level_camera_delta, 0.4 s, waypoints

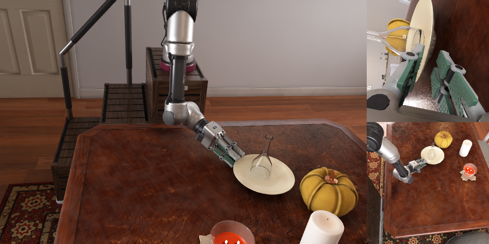R 223 656 870, 71 32 -63, -24 95 21, 24. Camera 695, 3 52 86, 100 -7 0

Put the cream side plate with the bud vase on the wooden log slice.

R468459528511500513516
